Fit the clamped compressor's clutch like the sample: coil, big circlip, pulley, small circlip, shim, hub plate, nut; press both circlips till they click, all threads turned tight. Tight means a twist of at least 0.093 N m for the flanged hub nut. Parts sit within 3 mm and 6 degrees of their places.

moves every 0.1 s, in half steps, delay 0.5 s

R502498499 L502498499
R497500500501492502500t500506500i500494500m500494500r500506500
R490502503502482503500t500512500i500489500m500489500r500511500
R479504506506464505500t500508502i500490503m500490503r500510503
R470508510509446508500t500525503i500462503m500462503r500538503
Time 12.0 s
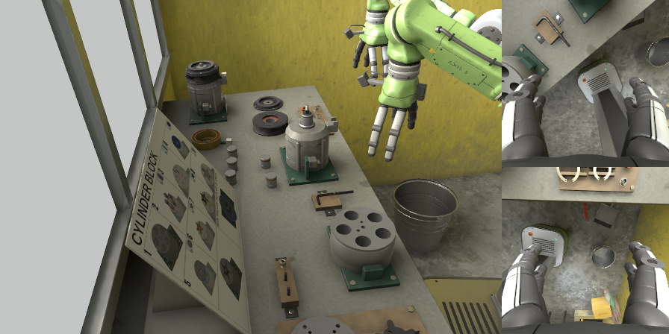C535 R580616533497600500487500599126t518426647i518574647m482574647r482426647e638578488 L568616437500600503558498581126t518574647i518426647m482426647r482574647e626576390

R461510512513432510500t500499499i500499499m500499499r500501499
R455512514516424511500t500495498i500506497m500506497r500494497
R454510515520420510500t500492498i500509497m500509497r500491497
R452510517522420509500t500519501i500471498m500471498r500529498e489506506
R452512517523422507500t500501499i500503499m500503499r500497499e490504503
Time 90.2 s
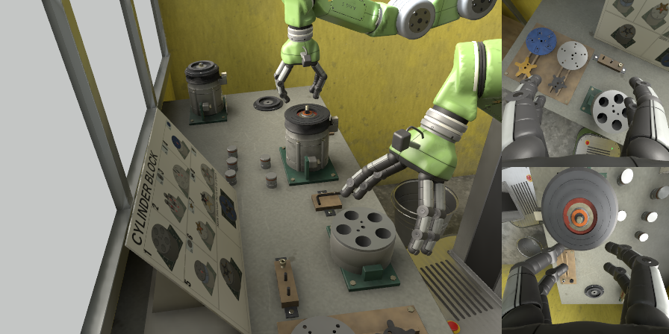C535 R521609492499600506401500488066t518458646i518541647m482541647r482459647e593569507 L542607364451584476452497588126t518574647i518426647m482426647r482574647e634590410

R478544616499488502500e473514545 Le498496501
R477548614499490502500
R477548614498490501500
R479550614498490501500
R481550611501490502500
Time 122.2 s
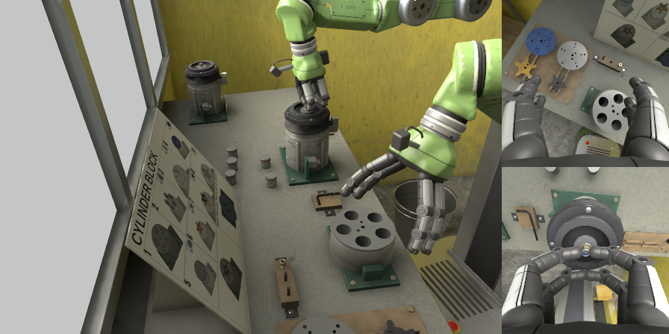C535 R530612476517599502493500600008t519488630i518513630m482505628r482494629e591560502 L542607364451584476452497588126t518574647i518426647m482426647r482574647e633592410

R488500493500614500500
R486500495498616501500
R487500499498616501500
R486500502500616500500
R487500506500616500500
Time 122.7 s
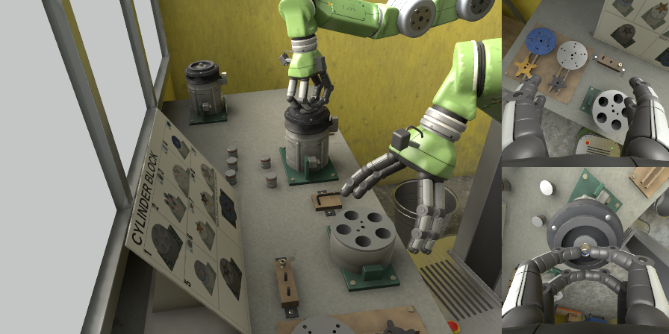C535 R528612472510599486582500557008t519489630i518513631m482505629r482494629e593567504 L542607365451584476452497588126t518574647i518426647m482426647r482574647e634591410

R488500508500616500500
R491500511500614500500
R493500512500614500500
R495500514500616500500
R500500515500616500500
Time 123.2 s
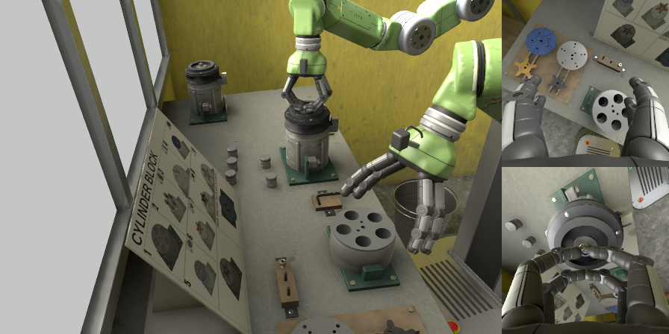C535 R523612471493599484590500457008t519488630i518513631m482505629r482494629e595579505 L542607365451584476452497588126t518574647i518426647m482426647r482574647e634591410

R502500516500616500500
R506500515500616500500e495482489 Le498502499
R510500514500616500500
R512500513500616500500
R515500510500616500500
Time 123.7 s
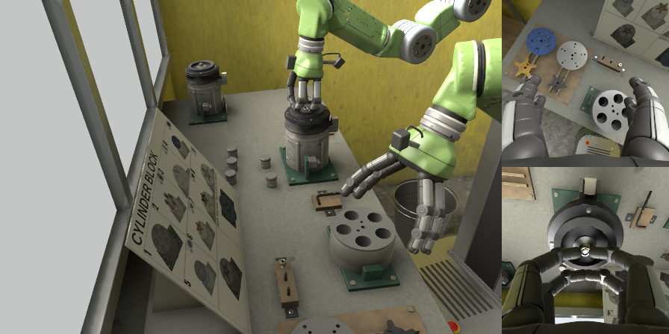C535 R520613475483599498509500400008t519488630i518512631m482505629r482494629e595584503 L542607365451584476452497588126t518574647i518426647m482426647r482574647e634591410

R517500508502616499500
R518500504502614499500
R519500501500614500500
R518500499501616502500
R518500497500608500500
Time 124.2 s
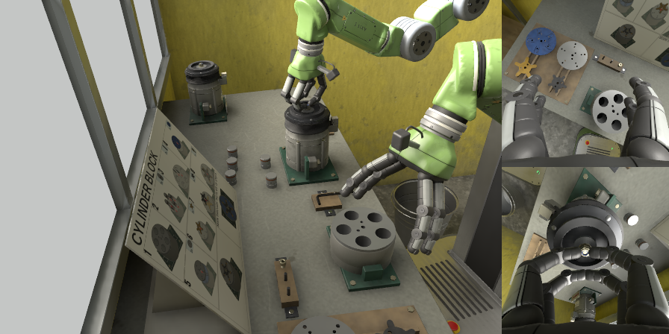C535 R522613479490599513418500442008t519488630i518512631m482505629r482494629e594582500 L542607364451584476452497588126t518574647i518426647m482426647r482574647e634591410

R512500497500568500500
R506500500500526500500
hold
hold
R502500501500490500500t500507497i500489494m500491495r500509495
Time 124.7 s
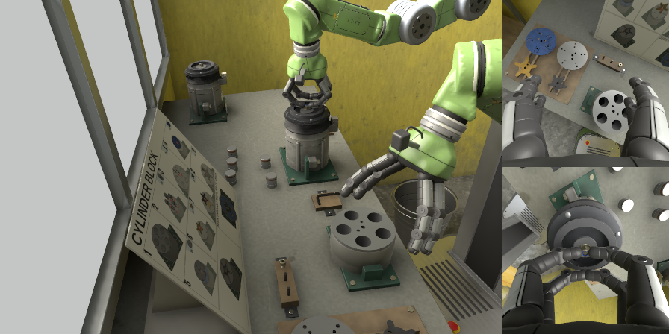C535 R527613480507598516409500541007t519489630i518512630m482505629r482494629e591571500 L542607364451584476452497588126t518574647i518426647m482426647r482574647e634591410

R501500504500474500500t500502499i500496498m500497498r500503498
R495500505500436500500t500499500i500501500m500501500r500499500
R489500507500402500500t500498500i500501500m500501500r500499500
R485500504500384500500t500497500i500502500m500502500r500499500
R484498500501380502500t500497500i500502500m500502500r500498500
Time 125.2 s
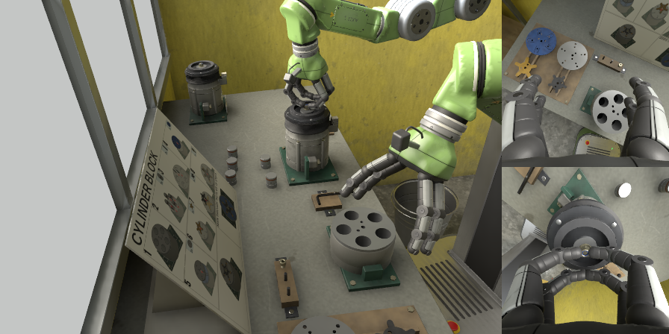C535 R528613479510598514419500558007t519489630i518512630m482505629r482494629e591568500 L542607364451584476452497588126t518574647i518426647m482426647r482574647e634591410

R484498496501380502500t500494500i500505500m500507500r500493500
R486500494500380500500i500504500m500508501r500492501
R489498491500380500500t500499500i500501500m500507501r500493501
R491498488500382500500
R494500485500382500500r500498500
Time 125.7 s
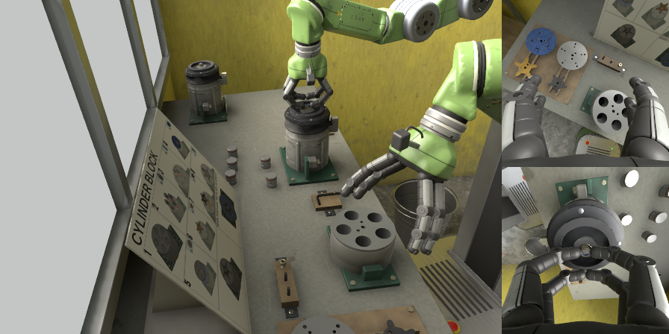C535 R525613480498599517401500489012t519486630i518514631m482507629r482492630e593569500 L542607364451584476452497588126t518574647i518426647m482426647r482574647e634591410

R498498484500380500500m500501500
R502498485501380502500
R506498484501382502500
R510500485500382500500
R513500488500380500500
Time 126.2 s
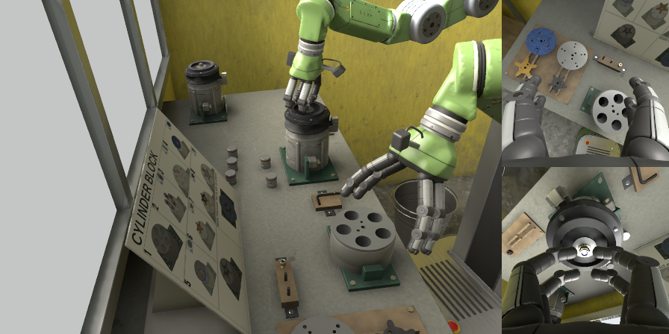C535 R521613477484599506464500407018t519483630i518517631m482516630r482484631e598571503 L542607364451584476452497588126t518574647i518426647m482426647r482574647e634591410

R514498490500380500500
R517498493500380500500e482484501
R518498497500380500500
R519500501500380500500
R519498503500380500500e478476494
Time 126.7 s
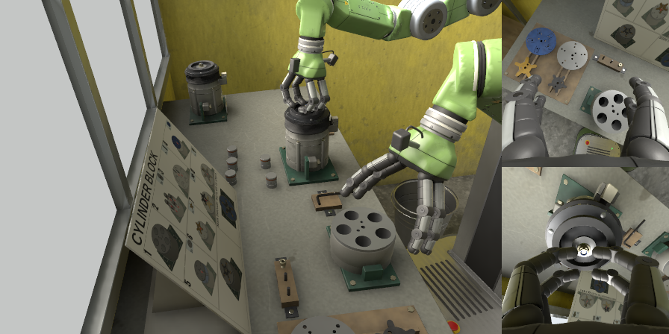C535 R522613472487599489565500424018t519483630i518517631m482516630r482483630e600570505 L542607364451584476452497588126t518574647i518426647m482426647r482574647e634591410

R519498507500380500500
R517498510500380500500
R514498513500380500500e480478489
R511498516500380500500e482490488
R507498519500380500500
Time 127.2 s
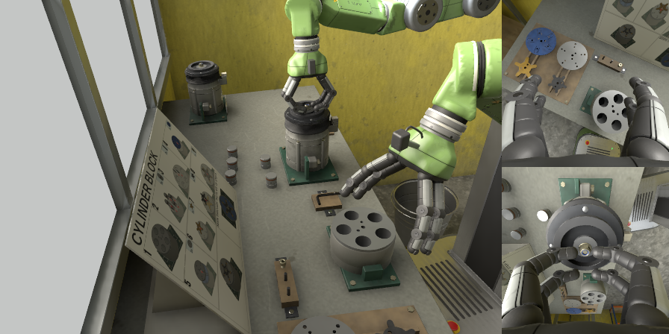C535 R526613471504598483598500522018t519483630i518517631m482516630r482483630e597565506 L542607364451584476452497588126t518574647i518426647m482426647r482574647e634591410

R505498517500380500500e491490488
R503500518500380500500e495502489
R497498518500380500500e499500490
R494496516500388500500e502494493
R496500509500428500500
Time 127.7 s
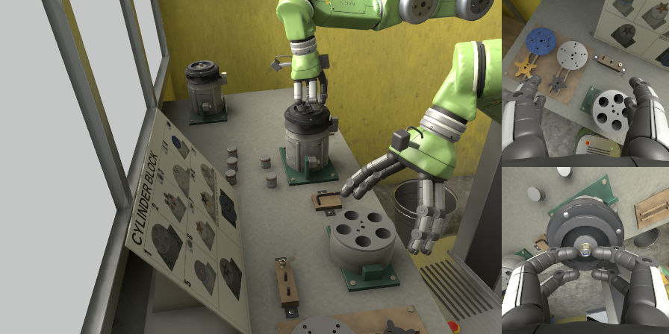C535 R530613474517598495527500596018t519483630i518517631m482516630r482483630e592559503 L542607364451584476452497588126t518574647i518426647m482426647r482574647e634591410

hold
hold
hold
Rt500505500i500495500m500495500r500505500
R502498501500504500500
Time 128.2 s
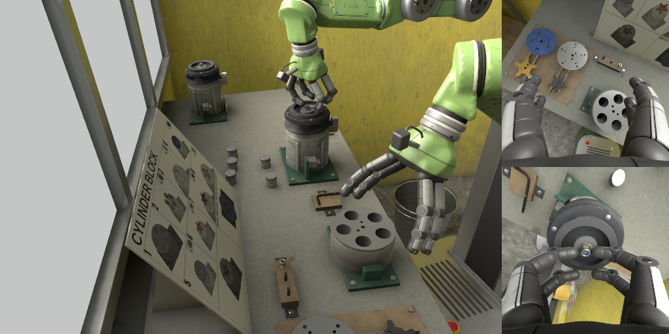C535 R529613479513598512431500573018t519483630i518517631m482516630r482483630e592557501 L542607364451584476452497588126t518574647i518426647m482426647r482574647e633592410

Ri500495500r500505500
R502498501500506500500t500503500i500500499m500495500r500505500
R504500501500506500500t500498500i500500499m500495500r500505500
R504500501500506500500r500505500
R504500501500510500500m500495500r500505500
R504498499500518500500t500502500i500497499m500498499r500502499
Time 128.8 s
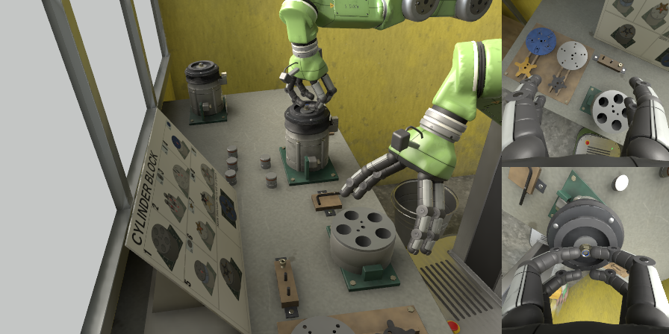C535 R528613479512598512429500570011t519487630i518514631m482513630r482487630e592557501 L542607364451584476452497588126t518574647i518426647m482426647r482574647e633592410

R505498496500532500500t500506498i500492496m500494496r500506496
R507498494501550502500t500509495i500487493m500489492r500511492
R508500492500576500500t500508495i500487492m500489492r500511492
R507500488500600500500t500509495i500485492m500487492r500513492e493516506
R504500484500612500500 Le502488501
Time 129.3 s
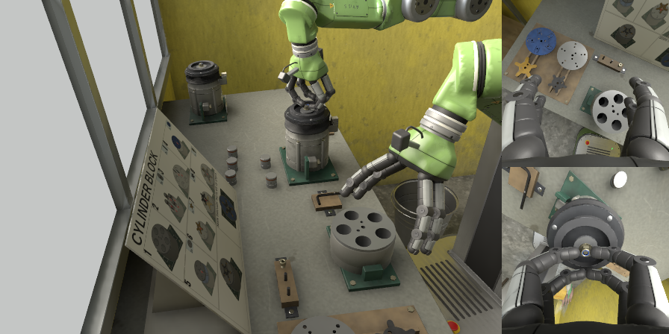C535 R529613479513598511434500575013t519485630i518514631m482507631r482493631e592557501 L542607364451584476452497588126t518574647i518426647m482426647r482574647e633592410

R502500485500614500500m500488493r500512493e503520510
R498500486498616501500i500484491e507522511
R496502485500616500500 Le500500500
R492502488500614500500
R491500490500614500500
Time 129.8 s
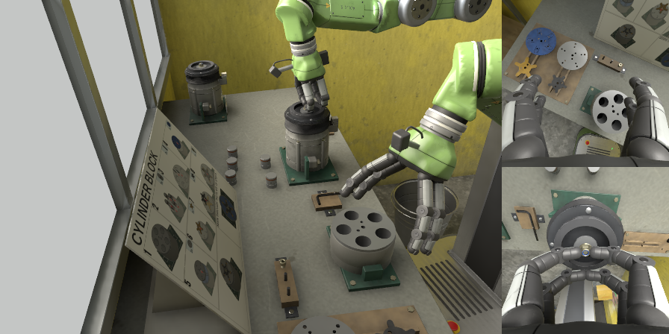C535 R530613476517599502493500600009t519488630i518514630m482505629r482495629e591560502 L542607364451584476452497588126t518574647i518426647m482426647r482574647e633592410

R490502492500616500500
R486502494500616500500
R487502497498614501500
R486500502498614501500
R486502504500616500500
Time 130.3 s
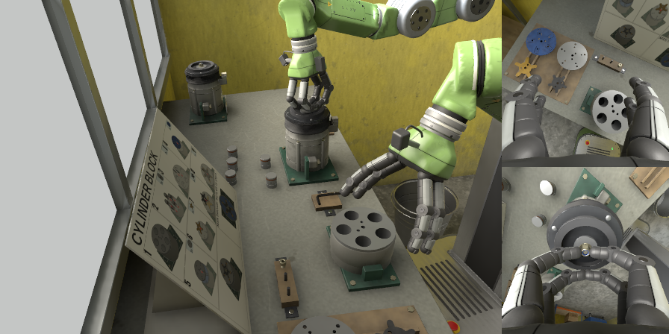C535 R528613472510599486582500557009t519488630i518513631m482505629r482495629e592568504 L542607364451584476452497588126t518574647i518426647m482426647r482574647e634590410

R488502508500616500500
R490502509500614500500
R493502512500614500500
R495500514500616500500
R498500515500616500500
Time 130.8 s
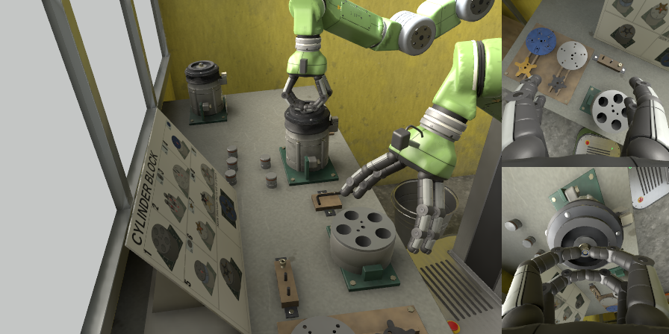C535 R523613472493598484590500457009t519488630i518513631m482505629r482495629e595579505 L542607365451584476452497588126t518574647i518426647m482426647r482574647e634590410

R502500516501616502500
R504500515501616502500e495484489 Le498502501
R508502514500616500500
R512502513500616500500
R513502511500614500500
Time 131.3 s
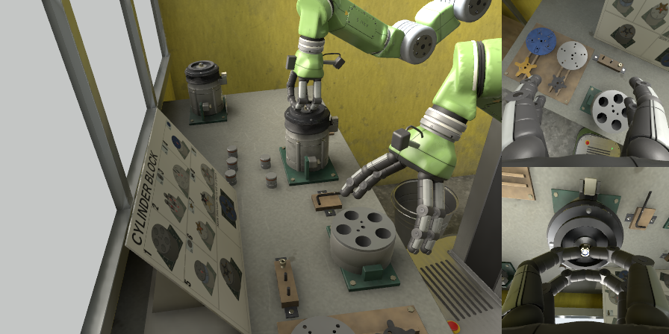C535 R521613475483599498509500400009t519488630i518513630m482505629r482495629e595585503 L542607364451584476452497588126t518574647i518426647m482426647r482574647e634590410

R517502508500614500500
R518500504500616500500
R519500501500616500500
R518500499500616500500
R517500495502608499500
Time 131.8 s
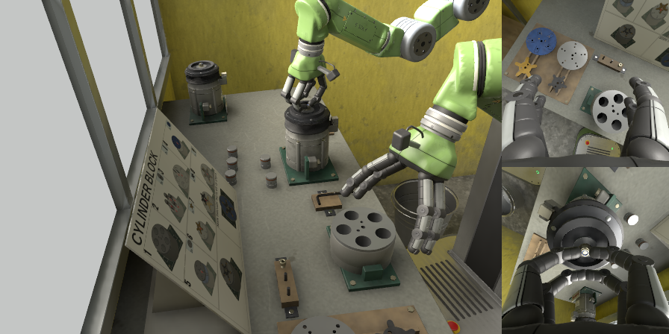C535 R522613479490598514419499442009t519488630i518513630m482505629r482495629e594582500 L542607364451584476452497588126t518574647i518426647m482426647r482574647e634590410

R512500497502570499500
hold
hold
hold
R502500501500490500500t500505498i500492496m500494497r500506497
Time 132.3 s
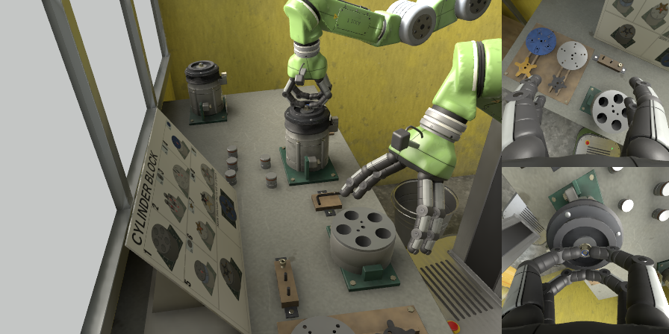C535 R527613480507599516409500541009t519488630i518513630m482505629r482495629e592571500 L542607364451584476452497588126t518574647i518426647m482426647r482574647e634590410

R501500502500474500500t500499500i500499500m500499500r500501500
R495502505500438500500i500501500m500501500r500499500
R489502505500402500500t500498500i500502500m500501500r500499500e515502500 Le498502499
R486500504500382500500t500497500i500503500m500502499r500498499e518500503 Le498504499
R484498500500380500500t500497500i500503500m500502499r500498499e520502505 Le498504499
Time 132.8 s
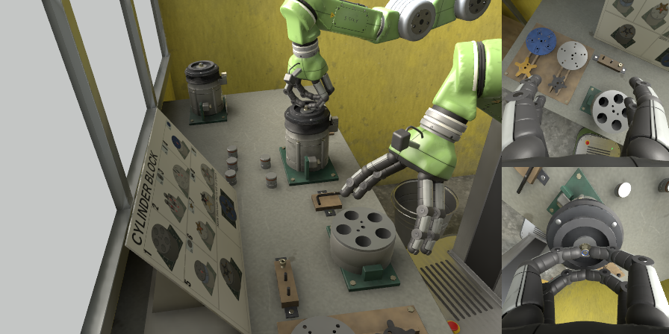C535 R528613479510598515419500558009t519488630i518513631m482505629r482495629e591568500 L542607364451584476452497588126t518574647i518426647m482426647r482574647e634590410

R485498498500380500500t500496500i500504500m500508500r500491500e519504507 Le498504499
R486498494500380500500t500498500i500502500m500508501
R487498491500382500500r500493501
R491498488500382500500i500499500m500504501
R494500485500382500500m500502501
